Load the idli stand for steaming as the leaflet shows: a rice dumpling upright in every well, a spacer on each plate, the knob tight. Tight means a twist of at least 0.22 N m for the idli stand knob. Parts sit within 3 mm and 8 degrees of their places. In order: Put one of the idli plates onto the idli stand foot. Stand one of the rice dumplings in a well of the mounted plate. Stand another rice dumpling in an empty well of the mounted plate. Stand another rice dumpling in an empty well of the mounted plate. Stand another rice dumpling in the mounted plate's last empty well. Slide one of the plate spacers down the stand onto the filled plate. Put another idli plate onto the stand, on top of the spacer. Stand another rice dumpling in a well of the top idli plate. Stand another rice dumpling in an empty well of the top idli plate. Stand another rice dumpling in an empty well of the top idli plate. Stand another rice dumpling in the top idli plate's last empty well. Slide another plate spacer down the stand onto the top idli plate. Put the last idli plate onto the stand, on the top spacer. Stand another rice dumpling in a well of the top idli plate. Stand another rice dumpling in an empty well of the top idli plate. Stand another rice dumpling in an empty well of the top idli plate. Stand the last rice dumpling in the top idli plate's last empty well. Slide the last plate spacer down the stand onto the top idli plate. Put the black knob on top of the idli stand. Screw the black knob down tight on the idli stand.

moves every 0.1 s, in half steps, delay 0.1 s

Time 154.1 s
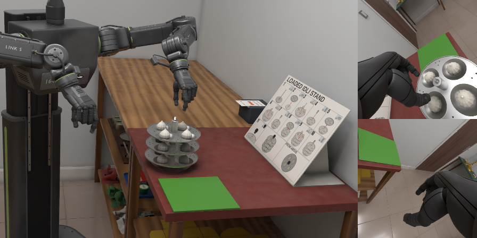C519 R446623568500600500586500450028t513511604i512567605m505537562r492534556l482533550e350570571 L513623635499600500450500587025t512487604i513435605m505463562r492466556l482467550e513576731

hold
hold
L498500501 B501498507
B503495521
B505491536
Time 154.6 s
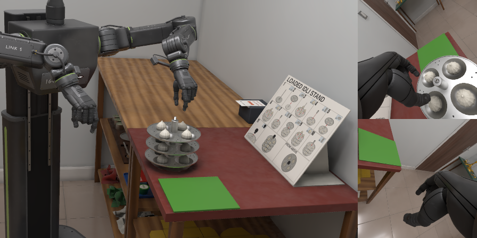C519 R447623569500600500587499451028t513511604i512567605m505537562r492534556l482533550e353570569 L513623637500600500449500586025t512487604i513435605m505463562r492466556l482467550e511576733

B507488549
B508486559
B510485568
L499498502 B511483573
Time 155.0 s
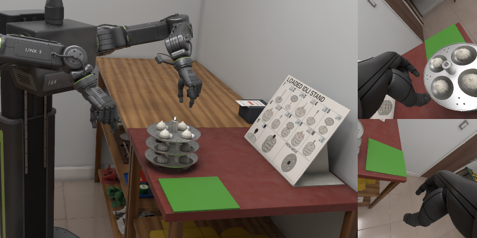C519 R461623572500600500593500462028t513511604i512567605m505537562r492534556l482533550e367570561 L518623648500600500439500579025t512487604i513435605m505463562r492466556l482467550e505576742

B511482575
B510483573
B510484568
B509486560
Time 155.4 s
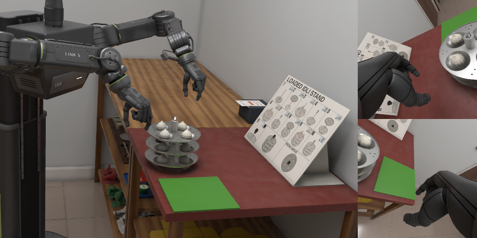C519 R487623583500600500599500486028t513511604i512567605m505537562r492534556l482533550e400570550 L524623671500600500421500562025t512487604i513435605m505463562r492466556l482467550e486576761

B507488550
B505491538
B503495523
hold
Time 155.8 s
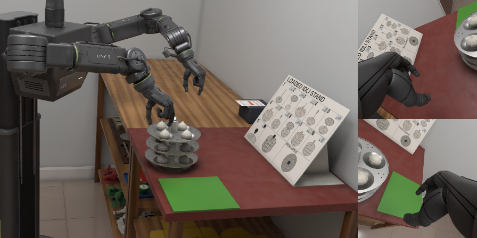C519 R499623592500600500600500499028t513511604i512567605m505537562r492534556l482533550e416570547 L525623684500600500414500551025t512487604i513435605m505463562r492466556l482467550e476576767

hold
hold
hold
hold
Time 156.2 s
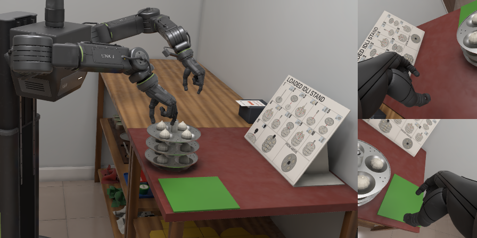C519 R500623593500600500600500500028t513511604i512567605m505537562r492534556l482533550e416570548 L524623685500600500413500550025t512487604i513435605m505463562r492466556l482467550e476576767

R490500536t500496500i500504500
R479502577t500495500i500505500
R471504613
R467508630500498500500e567468543
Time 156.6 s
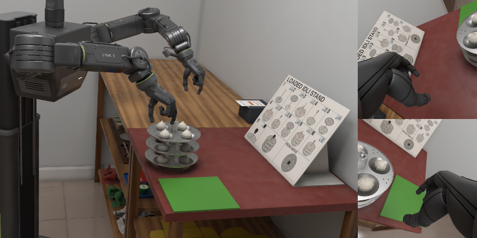C519 R499623598500600500600500500033t513508604i512570605m505537562r492534556l482533550e418569549 L524623684500600500413500550025t512487604i513435605m505463562r492466556l482467550e476576767

R469512636500490500500i500501500e575470551
R469518636500480500500e577474557
R476524636500468500500e580486560
R481530635502462499500e582494566
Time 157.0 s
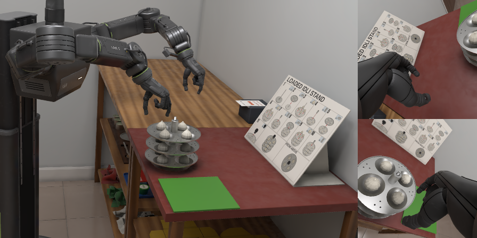C519 R493625622501600499600500506036t513506604i512572605m505537562r492534556l482533550e433564559 L524623685500600500413500550025t512487604i513435605m505463562r492466556l482467550e476576767

R490536634502460501500
R498542634502458501500
R504548632502458501500
R509554629502458499500e582534586
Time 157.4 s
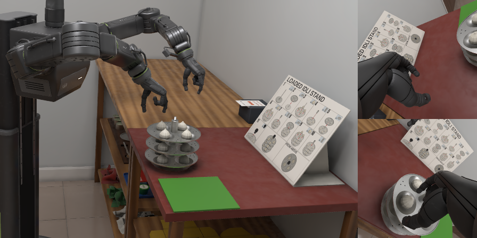C519 R492632645500600499596500528036t513506604i512572605m505537562r492534556l482533550e447565571 L524623685500600500413500550025t512487604i513435605m505463562r492466556l482467550e476576767

R514558627502458499500e577540590
R520562623502458499500e571546592
R523564622502462499500e564550596
R527566619502466499500e557554600
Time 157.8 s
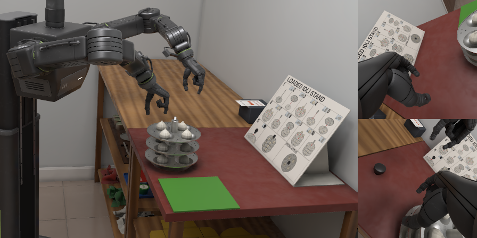C519 R495641666499600499587501550036t513506604i512572605m505537562r492534556l482533550e459571587 L524623685500600500413500550025t512487604i513435605m505463562r492466556l482467550e476576767

R527566619501476498500e550560606
R528568617
R526566609e533592592
R522562596e524610576
